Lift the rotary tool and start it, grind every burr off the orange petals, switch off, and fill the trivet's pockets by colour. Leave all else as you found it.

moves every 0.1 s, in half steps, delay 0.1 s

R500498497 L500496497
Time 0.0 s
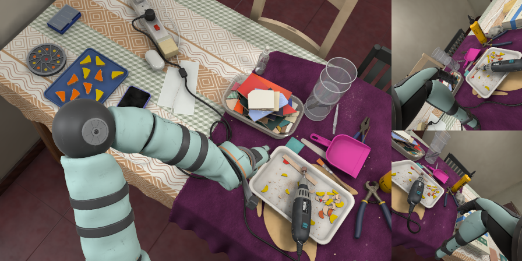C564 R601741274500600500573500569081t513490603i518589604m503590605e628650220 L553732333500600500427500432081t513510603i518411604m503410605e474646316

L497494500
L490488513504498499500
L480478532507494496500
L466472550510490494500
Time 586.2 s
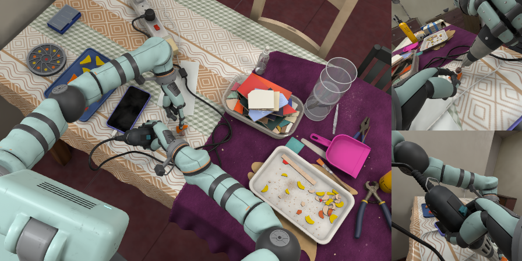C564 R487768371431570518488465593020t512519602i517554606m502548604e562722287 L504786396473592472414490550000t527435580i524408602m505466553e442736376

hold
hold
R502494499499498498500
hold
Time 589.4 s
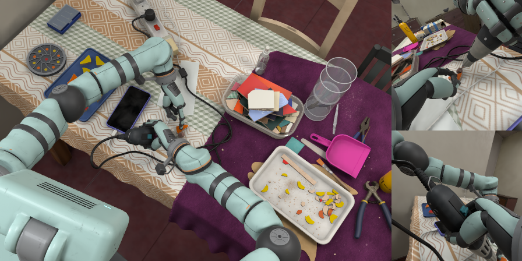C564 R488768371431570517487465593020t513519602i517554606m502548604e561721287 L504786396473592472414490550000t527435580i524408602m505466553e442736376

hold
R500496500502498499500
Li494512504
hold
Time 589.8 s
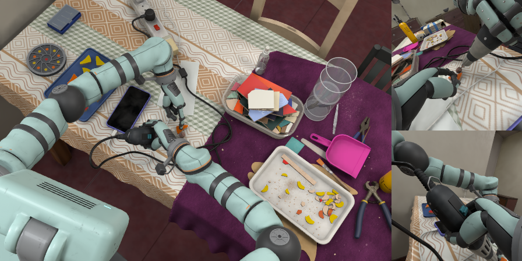C564 R488768371431571517487465593020t513519602i517554606m502548604e561721287 L504786396473592472414490550000t527435580i524408602m505466553e442736376

hold
hold
Li494511503
hold
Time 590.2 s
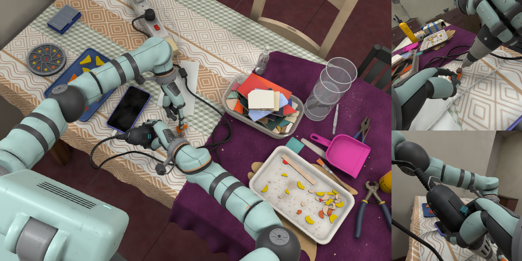C564 R488768371431571517486465592020t513519602i517554606m502548604e561721287 L504786396473592472414490550000t527435580i524407602m505466553e442736376

hold
hold
hold
hold
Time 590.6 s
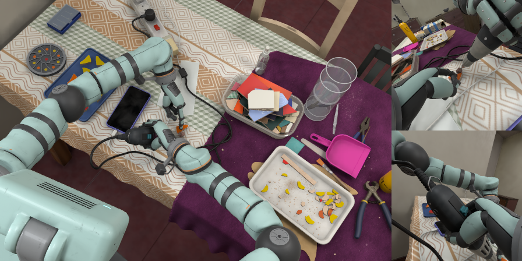C564 R488768371431571517486465592020t513519602i517554606m502548604e561721287 L504786396473592472414490550000t527435580i524407602m505466553e442736376

hold
hold
Li494511502
hold
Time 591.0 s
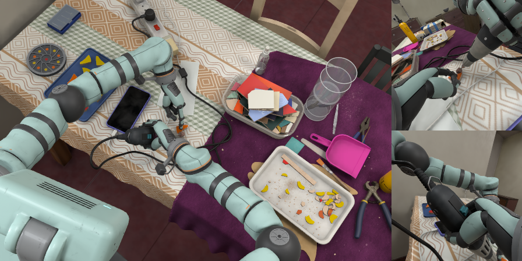C564 R488768371431571517486465592020t513519602i517554606m502548604e561721287 L504786396473592472414490550000t527435580i524407602m505466553e442736376

hold
Li493512503
R501496502
hold
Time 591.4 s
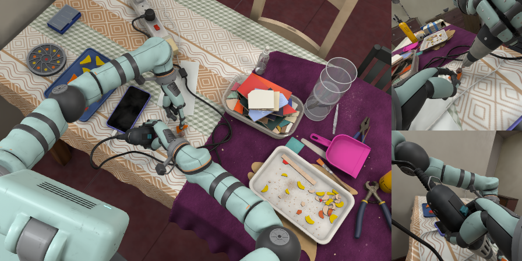C564 R488768371431571517486465592020t513519602i517554606m502548604e561721287 L504786396473592472414490550000t527435580i524407601m505466553e442736376

Li494513503
hold
Li494513504
hold
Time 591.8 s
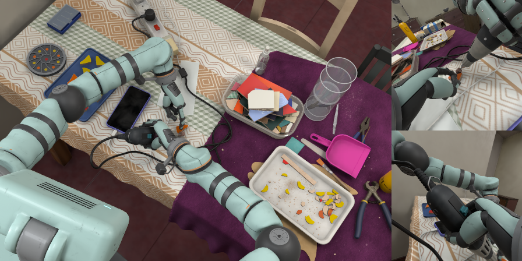C564 R488768371431571517486465592020t513519602i517554606m502548604e561721287 L504786396473592472414490550000t527435580i524408601m505466553e442736376

hold
hold
Li493512504
hold
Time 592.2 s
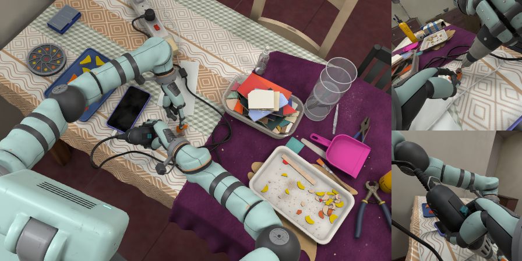C564 R488768371431571517486465592020t513519602i517554606m502548604e561721287 L504786396473592472414490550000t527435580i524408602m505466553e442736376

hold
hold
Li493511503
hold
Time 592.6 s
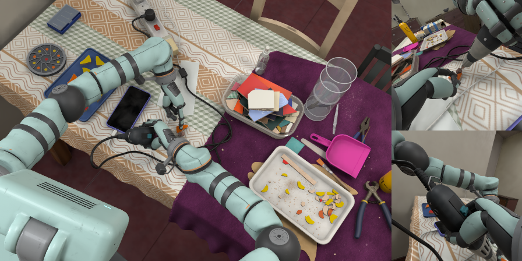C564 R488768371431571517486465592020t513519602i517554606m502548604e561721287 L504786396473592472414490550000t527435580i524408602m505466553e442736376

hold
hold
hold
R501496502
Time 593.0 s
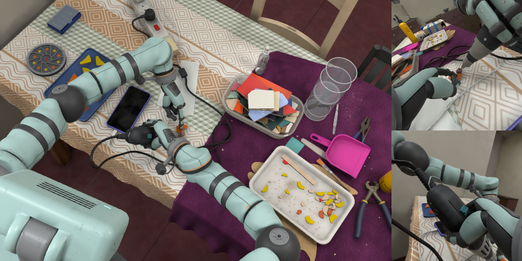C564 R488768371431571517486465592020t513519602i517554606m502548604e561721287 L504786396473592472414490550000t527435580i524408602m505466553e442736376

R500496500500500500500
R500496500
Li494510503
R500496500500500500500
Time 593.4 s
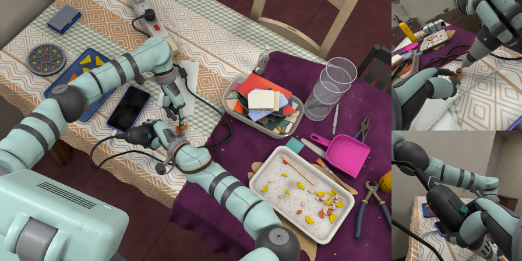C564 R488768371431570517487465593020t513519602i517554606m502548604e561721287 L504786396473592472414490550000t527435580i524407602m505466553e442736376

hold
Li493510502
R503498500
Li493511502
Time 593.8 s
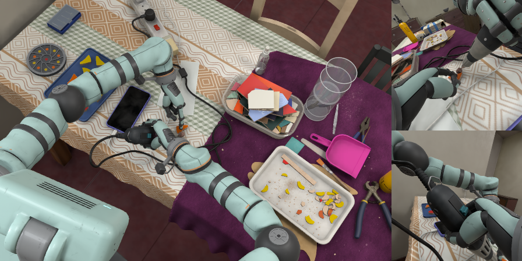C564 R487768371431570517487465593020t513519602i517554606m502548604e561721287 L504786396473592472414490550000t527435580i524407602m505466553e442736376

hold
Li493512503
hold
hold
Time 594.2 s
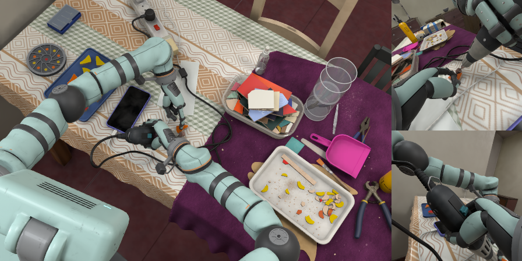C564 R488768372431570517487464593020t512519602i517554606m502548604e561721287 L504786396473592472414490550000t527435580i524407601m505466553e442736376

hold
Li493512504
hold
hold
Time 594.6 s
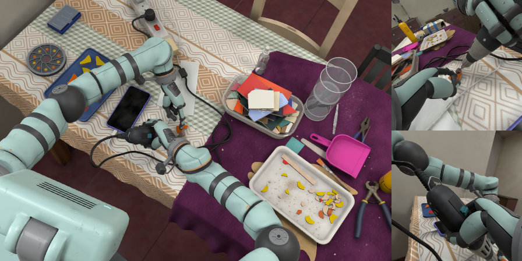C564 R488768372431570517487464593020t513519602i517554606m502548604e561721287 L504786396473592472414490550000t527435580i524407601m505466553e442736376

hold
hold
R501496502
hold
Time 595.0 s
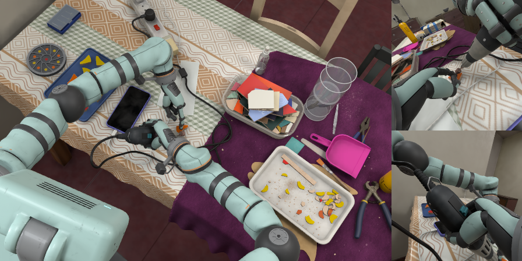C564 R488768372431570517487464593020t513519602i517554606m502548604e561721287 L504786396473592472414490550000t527435580i524407602m505466553e442736376

hold
Li493513504
hold
hold
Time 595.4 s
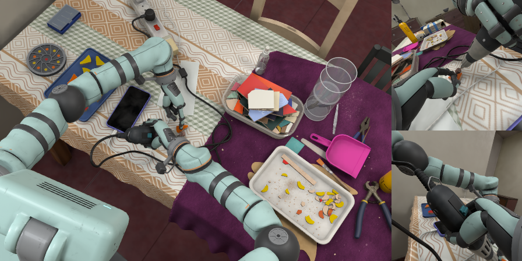C564 R488768372431570517487464593020t513519602i517554606m502548604e561721288 L504786396473592472414490550000t527435580i524407602m505466553e442736376

hold
hold
hold
hold
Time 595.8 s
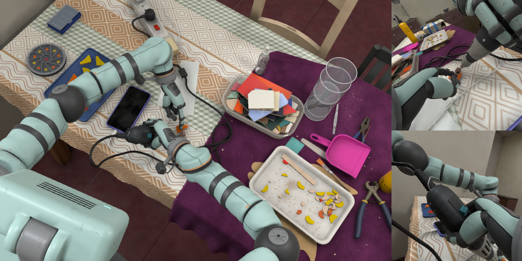C564 R488768372431570517487464593020t512519602i517554606m502548604e561721287 L504786396473592472414490550000t527435580i524408602m505466553e442736376

hold
hold
hold
hold
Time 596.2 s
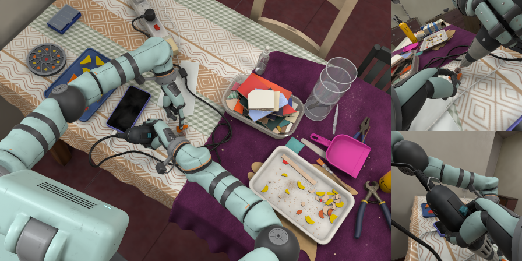C564 R488768372431570517487464593020t513519602i517554606m502548604e561721287 L504786396473592472414490550000t527435580i524408602m505466553e442736376

hold
hold
hold
hold
